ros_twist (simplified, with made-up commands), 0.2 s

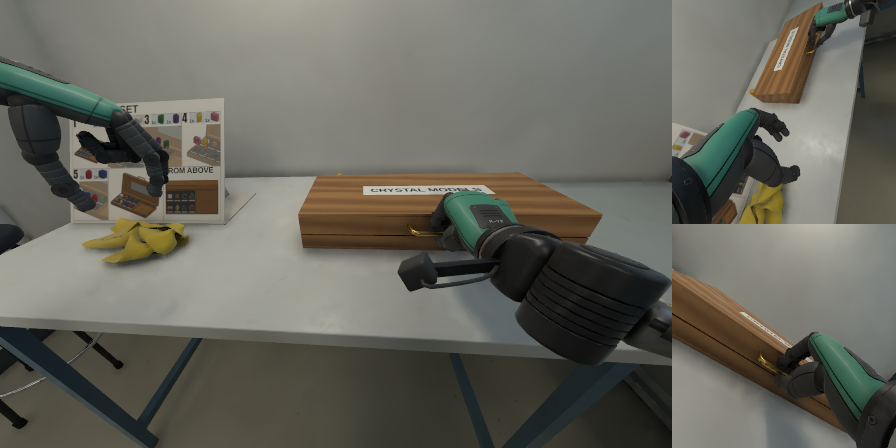R 620 -124 55, 65 1 -76, 76 0 65, 0, tips 15 40 124, 25 54 126, 7 53 125, -10 43 56, -22 42 51. L 520 296 176, -1 2 -100, -70 71 2, 49, tips 16 -15 125, 24 -79 125, 6 -78 126, -10 -41 66, -21 -39 60. Base. Head 6 5. Camera 294 9 267, 85 10 -51, 9 -99 -5

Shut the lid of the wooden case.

right_twist: {linear: {x: 0.000, y: 0.001, z: -0.020}, angular: {x: 0.00, y: 0.00, z: 0.00}}
right_gripper: {position: 0.000}
right_thumb: {thumb_x: 0.000, thumb_y: 0.000, thumb_z: 0.000}
right_index: {index_x: 0.000, index_y: 0.000, index_z: 0.000}
right_middle: {middle_x: 0.000, middle_y: 0.000, middle_z: 0.000}
right_ring: {ring_x: 0.000, ring_y: 0.000, ring_z: 0.000}
right_little: {little_x: 0.000, little_y: 0.000, little_z: 0.000}
left_twist: {linear: {x: 0.000, y: 0.000, z: 0.000}, angular: {x: 0.00, y: 0.00, z: 0.00}}
left_gripper: {position: 0.049}
left_thumb: {thumb_x: 0.000, thumb_y: 0.000, thumb_z: 0.000}
left_index: {index_x: 0.000, index_y: 0.000, index_z: 0.000}
left_middle: {middle_x: 0.000, middle_y: 0.000, middle_z: 0.000}
left_ring: {ring_x: 0.000, ring_y: 0.000, ring_z: 0.000}
left_little: {little_x: 0.000, little_y: 0.000, little_z: 0.000}
cmd_vel: {linear: {x: 0.000, y: 0.000}, angular: {z: 0.00}}
head: {pan: 0.00, tilt: 0.00}
